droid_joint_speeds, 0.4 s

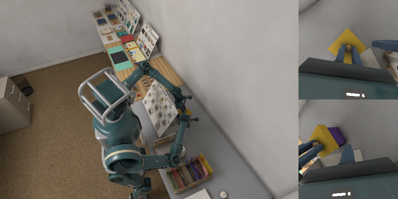R joints 55 -2 -67 69 -132 70 60, 510 139 85, 22 39 -89, 7 -92 -39, 0. L joints 96 50 -120 96 -95 44 15, 531 239 112, 31 -20 -93, -55 -84 0, 20. Torso joints 448. Base. Camera 169 -608 1297, 7 65 -75, 98 -17 -6

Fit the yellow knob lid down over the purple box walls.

[0.00, 0.00, 0.00, 0.00, 0.00, 0.00, 0.00, 1.00, -0.07, -0.03, -0.01, -0.04, -0.05, -0.06, 0.02, 1.00, 0.000, 0.000, 0.000, 0.000]
